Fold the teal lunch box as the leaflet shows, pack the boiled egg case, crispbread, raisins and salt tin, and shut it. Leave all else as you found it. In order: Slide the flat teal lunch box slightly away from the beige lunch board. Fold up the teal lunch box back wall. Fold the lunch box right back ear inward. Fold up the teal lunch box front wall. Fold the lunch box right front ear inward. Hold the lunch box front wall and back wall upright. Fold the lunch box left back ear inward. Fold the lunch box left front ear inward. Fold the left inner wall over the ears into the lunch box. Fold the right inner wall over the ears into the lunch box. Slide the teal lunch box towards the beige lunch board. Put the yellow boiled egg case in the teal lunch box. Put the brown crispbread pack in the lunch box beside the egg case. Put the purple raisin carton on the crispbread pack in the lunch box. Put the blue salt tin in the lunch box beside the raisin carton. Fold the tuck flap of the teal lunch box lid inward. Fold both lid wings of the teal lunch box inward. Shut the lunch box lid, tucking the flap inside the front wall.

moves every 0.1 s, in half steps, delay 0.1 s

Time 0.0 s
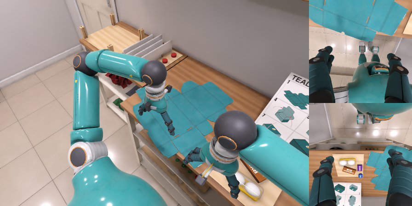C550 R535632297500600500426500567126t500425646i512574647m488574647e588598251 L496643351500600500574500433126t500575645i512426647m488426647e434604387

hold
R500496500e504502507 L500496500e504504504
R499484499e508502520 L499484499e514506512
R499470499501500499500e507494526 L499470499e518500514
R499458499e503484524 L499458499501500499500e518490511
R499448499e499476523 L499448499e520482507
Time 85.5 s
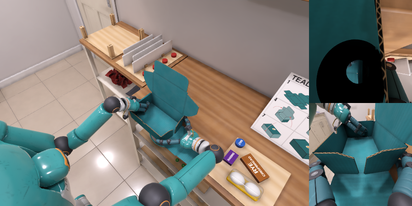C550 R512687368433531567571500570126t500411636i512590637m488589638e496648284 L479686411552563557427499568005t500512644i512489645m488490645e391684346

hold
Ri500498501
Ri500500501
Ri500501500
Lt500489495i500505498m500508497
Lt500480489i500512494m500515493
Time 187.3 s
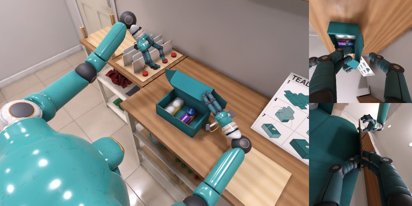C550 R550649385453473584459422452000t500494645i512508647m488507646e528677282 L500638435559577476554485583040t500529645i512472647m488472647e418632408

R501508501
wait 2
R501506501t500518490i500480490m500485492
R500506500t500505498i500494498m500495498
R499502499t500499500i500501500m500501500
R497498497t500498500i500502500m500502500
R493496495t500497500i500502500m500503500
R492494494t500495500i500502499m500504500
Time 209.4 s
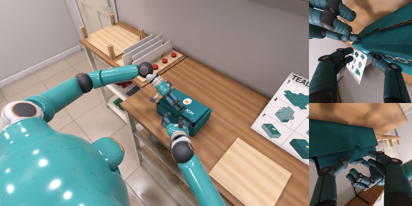C550 R517669371496544590403477507038t500469647i512525646m488525646e548663253 L525663383569553451509561579032t500524645i512475646m488475646e411645406

R529498464 L496522496t500505501
R532500469 L497522497
R525500477 L499520499t500504501
R515500487 L499516499
L499512499t500503501
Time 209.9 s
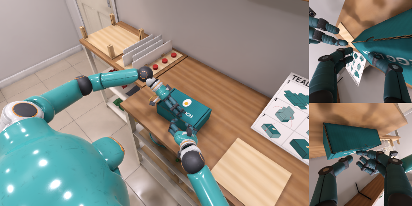C550 R524669362496544590403477507035t500473646i512525646m488525646e550657241 L524668382570553451509561579035t500527645i512475646m488475646e410648405

L499508501
L500508500
hold
L499506499
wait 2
R505498490 L497496500
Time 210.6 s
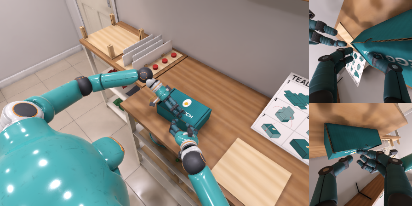C550 R524669362496544590403477507035t500473646i512525646m488525646e551656240 L524669383570553452509561579034t500525645i512475646m488475646e410649405

R511494479 L494484502
R516494475 L477468513t500504501
R516494475 L457456524t500499500e461474519
R513494475 L443454532e448472519
R511496477 L436454533t500497499e442476516
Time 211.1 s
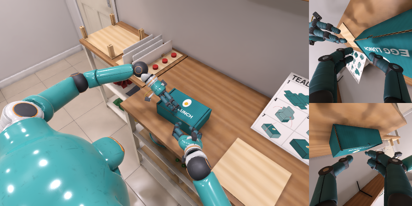C550 R527667356496544590403477507035t500473646i512525646m488525646e552652234 L517661386569553452508561579037t500528646i512475646m488475646e405645407

R513496475 L428466534e433484511
R513496475 L423480536e429490507
R514494477 L420486536e425490502
R514494477 L419486535
R513494475 L420486533
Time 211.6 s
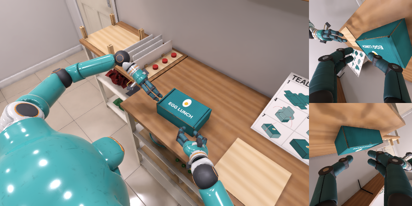C550 R531666350496544590403477507035t500473646i512525646m488525646e552645226 L496654396570553452508561579034t500526645i512475646m488475646e387641410

R511496477 L426488531
R508498488 L453494520
R503500497
hold
hold
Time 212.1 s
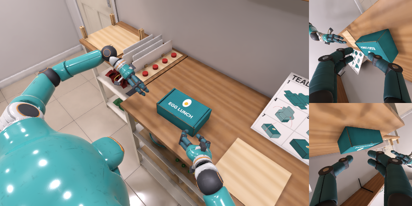C550 R533665346495544590403477507035t500473646i512525646m488525646e552639220 L483652401569553451509561579034t500526645i512475646m488475646e373639409

hold
L500500500
hold
R500502500
hold
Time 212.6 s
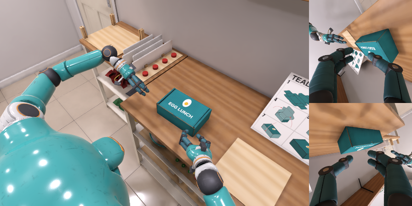C550 R533665346496544590403477507035t500473646i512525646m488525646e552639220 L484652401569553451509561579034t500526645i512475646m488475646e374639409

hold
hold
hold
hold
hold
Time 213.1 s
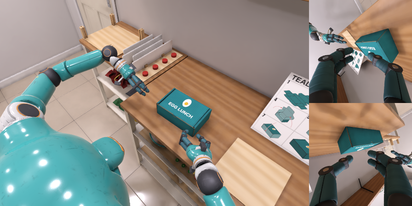C550 R533665346496544590403477507035t500473646i512525646m488525646e552640220 L484652401569553451509561579034t500526645i512475646m488475646e374639409

done
